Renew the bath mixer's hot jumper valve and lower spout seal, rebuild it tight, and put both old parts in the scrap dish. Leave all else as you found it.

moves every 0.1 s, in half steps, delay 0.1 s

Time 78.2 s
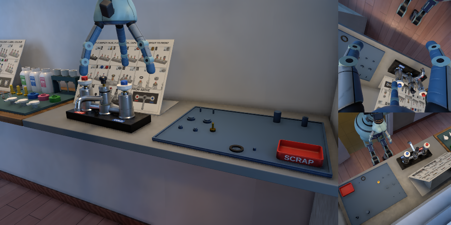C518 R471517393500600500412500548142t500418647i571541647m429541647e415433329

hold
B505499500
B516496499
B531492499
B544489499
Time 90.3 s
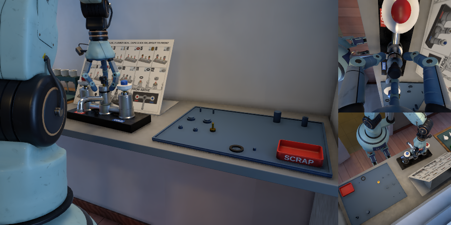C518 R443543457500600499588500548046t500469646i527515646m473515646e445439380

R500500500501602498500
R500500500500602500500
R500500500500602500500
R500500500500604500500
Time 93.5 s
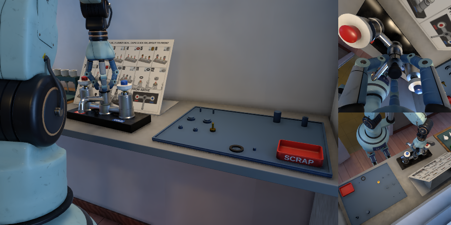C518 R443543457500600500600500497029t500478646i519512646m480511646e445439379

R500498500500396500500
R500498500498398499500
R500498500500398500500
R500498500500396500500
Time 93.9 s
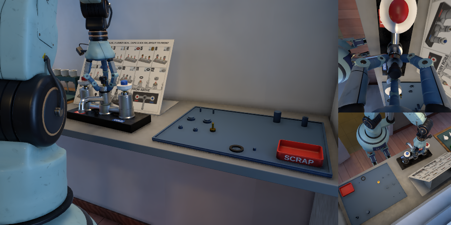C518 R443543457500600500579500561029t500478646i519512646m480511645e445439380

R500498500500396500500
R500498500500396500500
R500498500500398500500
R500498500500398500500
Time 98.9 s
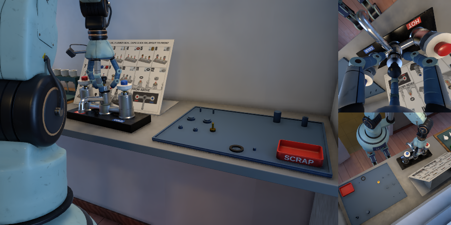C518 R443542457500600500509500600046t500469646i527515646m474516646e445439379

R500500500500602500500
R500500500500602500500
R500500500500602500500
R500500500500602500500
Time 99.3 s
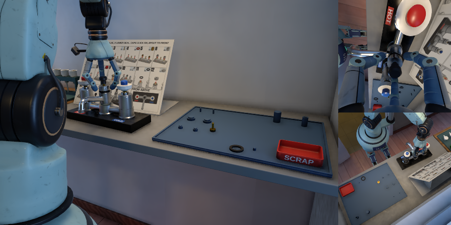C518 R443542457500600500577500564046t500469646i527515646m474516646e445439379

R500500500500602500500
R500500500500602500500
R500500500500602500500
R500500500500602500500
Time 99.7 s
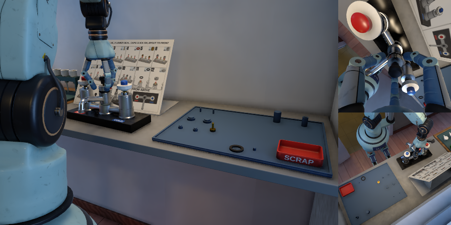C518 R443542457500600500600500492046t500469646i527515646m474516646e445439379

R500500500500602500500
R500500500500602500500
R500500500500602500500
R500500500500594500500
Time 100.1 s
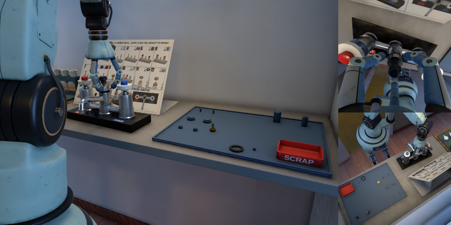C518 R443542457500600500565500424046t500469646i527515646m474516646e445439379

R500500500500560500500
hold
hold
hold
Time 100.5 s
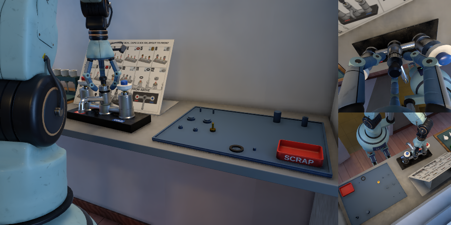C518 R443542457500600500525500403046t500469646i527515646m474516646e445439379

hold
hold
R500502500
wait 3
Rt500505500i496498500m503498500
hold
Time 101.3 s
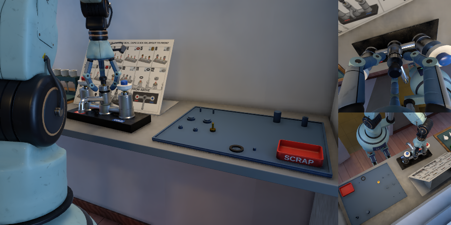C518 R443543457500600500525500403046t500469646i527515646m474516646e445439379

Rt500505500
Rt500505500i496498500m503498500
Rt500505500i496498500m503498500
Rt500505500
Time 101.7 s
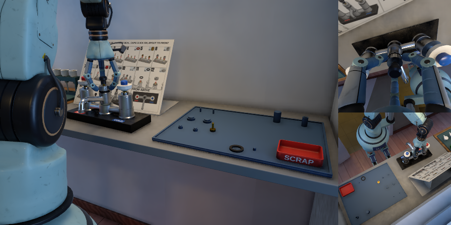C518 R443543457500600500525500403037t500474646i523513646m477514646e445439379

Rt500499500i501500500m503498501
Rm503498501
Ri501500500m504498500
Rt500506498i494497498m505497498
Rt500513495i486492494m512493493
Rt500512496
R500500500501478498500t500513495i485492493m514492492
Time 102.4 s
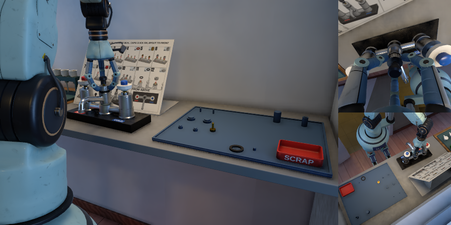C518 R443543457500600500525500403031t500477646i521512646m481511647e445439379

R500498500501436498500t500514494i483490491m516490491
R500498500500408500500t500515494i482489491m518490491
R500498500500398500500t500516493i481488490m520489490
R500498500500396500500t500518492i479486488m522488487
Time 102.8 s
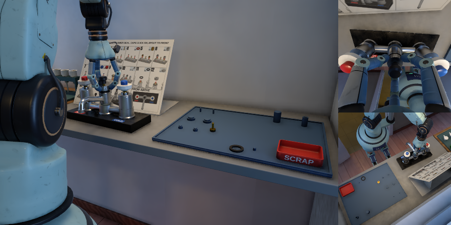C518 R443543457500600500569500428029t500478646i520513646m480511646e445439379

R500498500500398500500t500519490i477484486m525487485
R500498500500398500500t500520490i476484485m526486484
R500498500500396500500
R500498500500396500500
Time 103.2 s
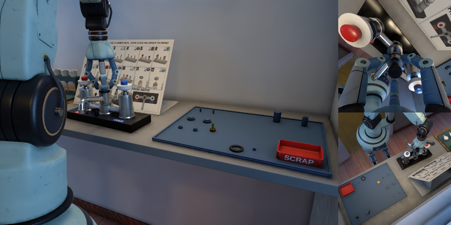C518 R443543457500600500600500498029t500479646i519513646m480511646e445439379

R500498500500398500500
R500498500500398500500
R500498500500398500500
R499498502500396500500i477483485m527487484
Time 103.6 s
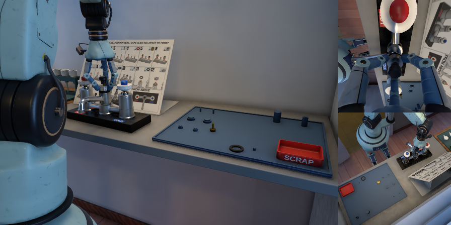C518 R443543457500600500579500561029t500479646i519513646m480511646e445439379

R499498502500396500500
R499498502500396500500
R499498502500398500500
R497498501500398500500
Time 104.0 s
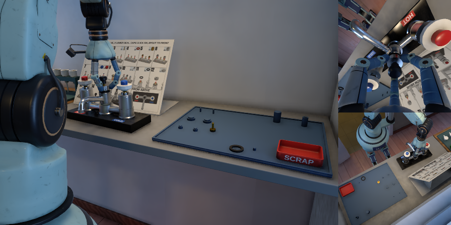C518 R443543457500600500503500600029t500478646i519512646m481511646e445439379

R497498501500398500500
R497498501500396500500
R497498501500396500500
R498498499500396500500
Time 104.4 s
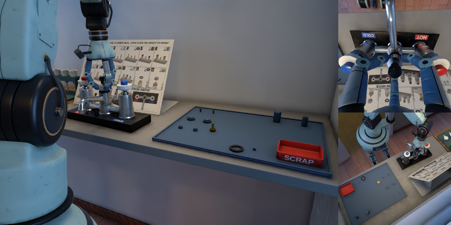C518 R443543457500600500439500580029t500478646i519512646m481511646e445439379

R498498499500398500500
R498498499500398500500
R498498499500398500500t499520490m527488484
R498498499500396500500
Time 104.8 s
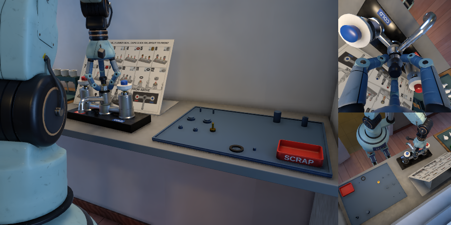C518 R443543457500600500401500514029t500478646i519512646m481511646e445439379

R498498499500398500500
R498498499500396500500
R498498499500396500500
R499498497500398500500
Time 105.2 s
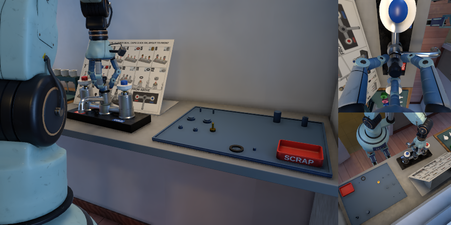C518 R443542457500600500420500439029t500478646i520512646m481511646e445439379

R499498497500396500500
R499498497500420500500
R499498497500462500500
hold
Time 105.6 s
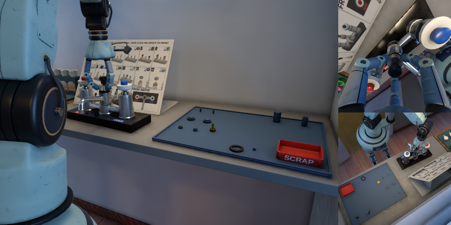C518 R443542457500600500482500402029t500478646i520512646m481511646e445439379

hold
Rt499516493i481488490m520491490
R501498498500504500500t500505498i493496497m507497497
Rt500499500i501500500m499500500
R501498498500512500500t500497500i503501500m497502500
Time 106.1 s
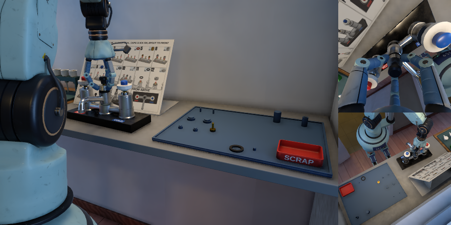C518 R443542457500600500482500402029t500478646i520512646m481511646e445439379

R500500500500546500500t500496500i504502500m496503500
R500500500500582500500t500493500i506504500m494504500
R500500500500598500500t500493500i504503500
R500500500500602500500t500496500
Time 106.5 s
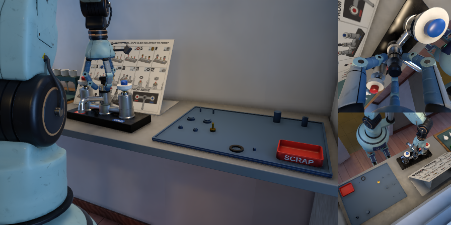C518 R443542457500600500451500413039t500473646i524514646m477514646e445439379

R500500500500604500500m498500500
R500500500499602502500t500501500
R500500500499602502500
R500500500500602500500
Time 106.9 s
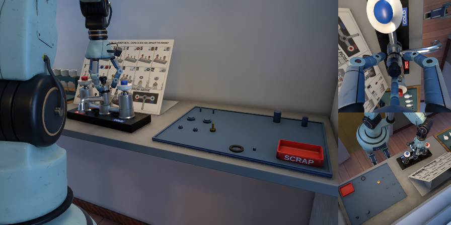C518 R443542457500600500404500472046t500468646i527516646m473515646e445439379

R500500500498602499500
R500500500500602500500
R500500500500602500500
R500500500500602500500
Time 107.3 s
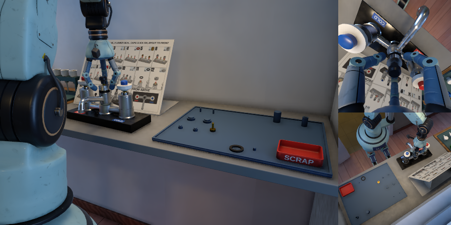C518 R443542457500600500412500547046t500469646i527516646m473515646e445439379

R500500500500602500500
R500500500500602500500
R500500500500602500500
R500500500500604500500
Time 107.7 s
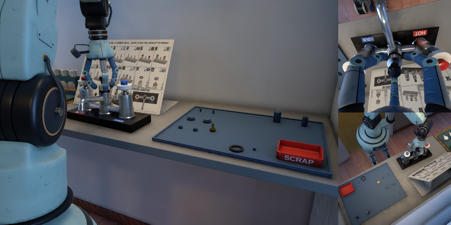C518 R443542457500600500470500595046t500469646i527516646m473515646e445439379

R500500500500602500500
R500500500500602500500
R500500500500602500500
R500500500500602500500
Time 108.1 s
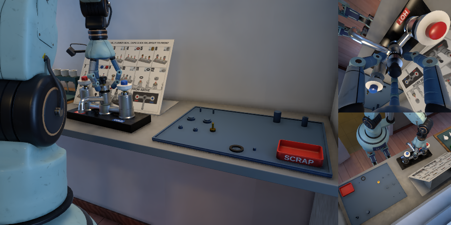C518 R443542457500600500546500589046t500469646i527516646m473515646e445439379

R500500500502602501500
R500500500502602501500
R500500500500600500500
R500500500500602500500
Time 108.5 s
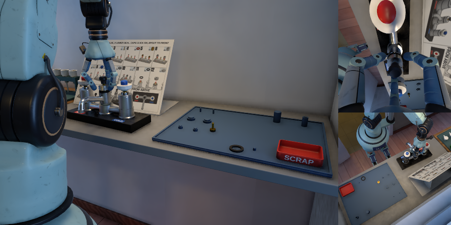C518 R443542457500600500595500530046t500469646i527516646m473515646e445439379

R500500500500602500500
R500500500500602500500
R500500500500602500500
R500500500500602500500
